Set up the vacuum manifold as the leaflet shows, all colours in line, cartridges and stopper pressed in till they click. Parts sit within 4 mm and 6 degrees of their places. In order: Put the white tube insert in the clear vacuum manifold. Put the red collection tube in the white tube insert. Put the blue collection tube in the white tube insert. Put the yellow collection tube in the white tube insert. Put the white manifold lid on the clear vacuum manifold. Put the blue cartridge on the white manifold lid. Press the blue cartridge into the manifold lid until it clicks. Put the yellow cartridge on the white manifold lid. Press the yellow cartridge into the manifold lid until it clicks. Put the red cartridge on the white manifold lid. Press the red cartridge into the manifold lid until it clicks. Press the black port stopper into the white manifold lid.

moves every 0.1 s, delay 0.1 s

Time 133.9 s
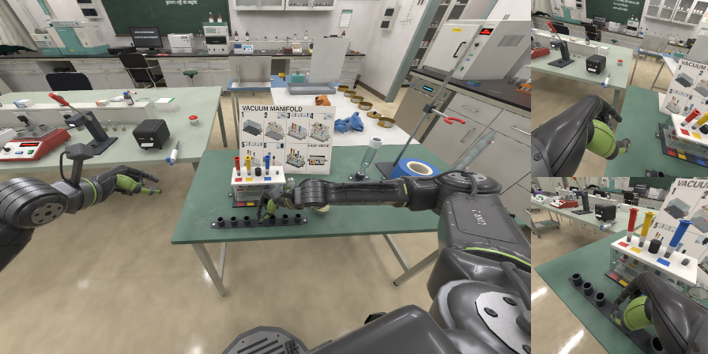C542 R493622340454587481461500592002t515533624i516556626m506544567r490540559l479539554e599566311 L421585336558571540556501417020t515478625i515428626m506456574r490460566l479461560e375582233 E481542

R516452515500514500500i501492498m500501499r500501499l500501499
R518454520500513500500e509480495
R520458526500512500500e506481496
R520463532500512500500
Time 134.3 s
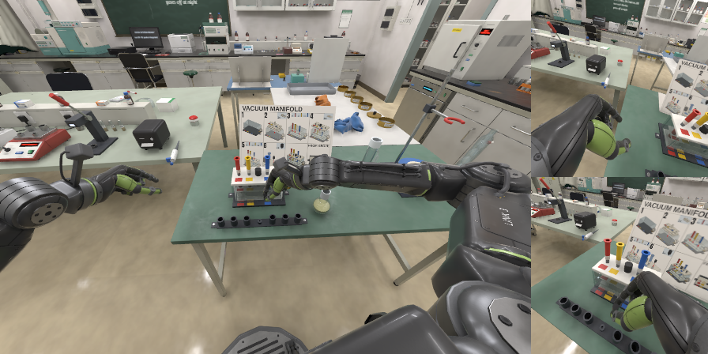C542 R499603347451586490480500598002t515533624i516556626m506545565r490541558l478541552e603558309 L421584336558571540556501417020t515478625i515428626m506456574r490460566l479461560e375582233 E481542

R520472537500513500500 L500499499
R518483541500513500500
R512498541500512500500
R507510537500511499500
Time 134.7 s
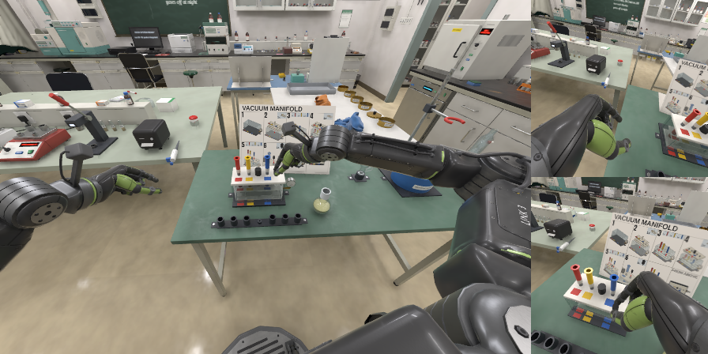C542 R507591363450586499498500600002t515533624i516556626m506545565r490542558l478541552e603554309 L421584336558571540556501417020t515478625i515428626m506456574r490460566l479461560e374582233 E481542

R503517526501508499500
R501516514501504500500
R500509504
hold
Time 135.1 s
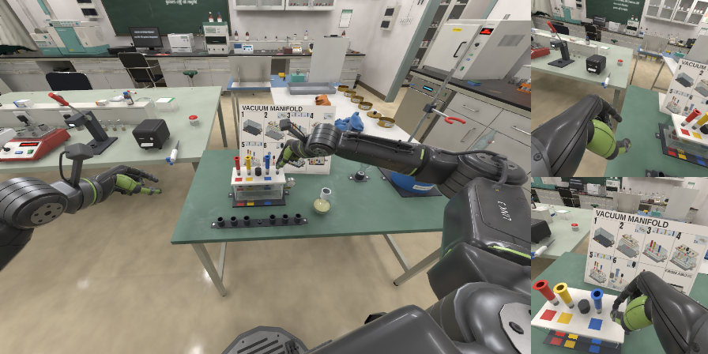C542 R509596376450587504510500600002t515533624i516556626m506545565r490542558l478541552e599557313 L421584336558571540556501417020t515478625i515428626m506456574r490460566l479461560e375582232 E481542

R500499499
hold
R500500499
R501502499500501500500
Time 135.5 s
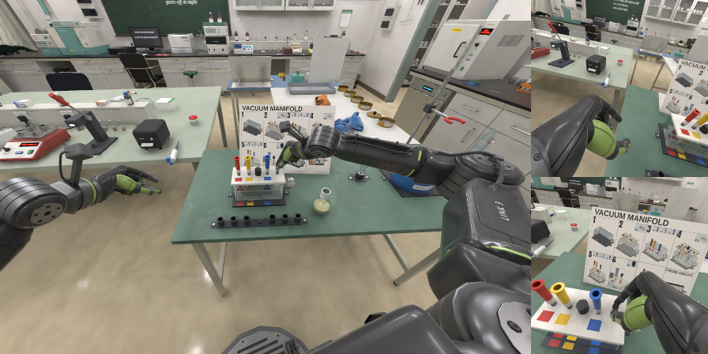C542 R509597376450586505510500600002t515533624i516556626m506545565r490542558l478541552e599557313 L421584336558571540556501417020t515478625i515428626m506456574r490460566l479461560e374582232 E481542

R501504499
R501505499
R500505499
R500504499
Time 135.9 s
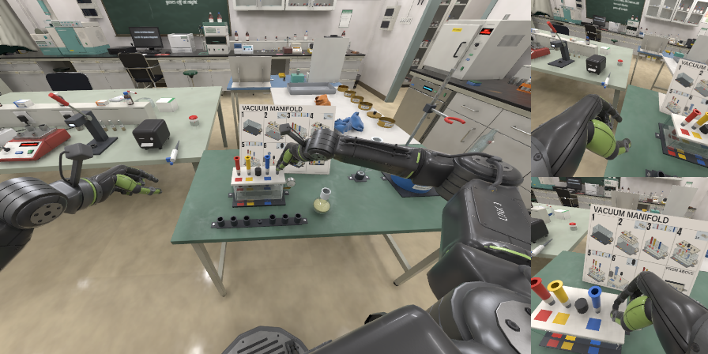C542 R509599376450586505511500599002t515533624i516556626m506545565r490542558l478541552e599558313 L421584336558571540556501417020t515478625i515428626m506456574r490460566l479461560e374582232 E481542

R500503499
hold
hold
Rt502512497i502489496r500501500
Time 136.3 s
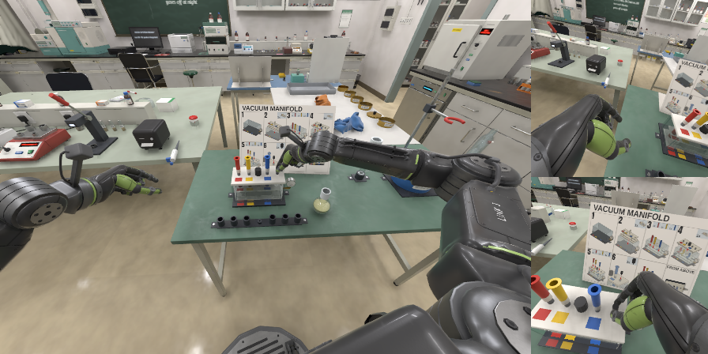C542 R509601376450586505511500599002t515533624i516556626m506545565r490542558l478541552e599558313 L421584336558571540556501417020t515478625i515428626m506456574r490460566l479461560e374582233 E481542

Rt503523492i504479491m500499501l501500501
Rt505534485i507468483m500499500
Rt505535483i507467481m500500499r500500499l500500499
Rt504536483i507466481r500501499
